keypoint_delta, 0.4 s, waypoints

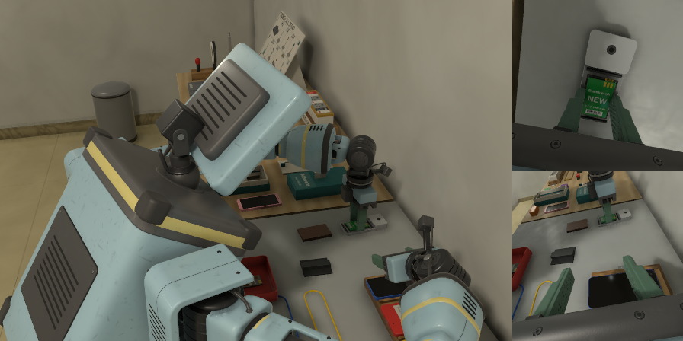R 263 764 975, -21 46 86, 97 -1 24, 66. L 237 874 1268, 0 100 1, 27 1 -96, 33. Base. Camera 897, -2 49 87, 100 4 0

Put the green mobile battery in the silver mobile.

R501500501499501500499501500 L500499500504500486496500515 B500500500
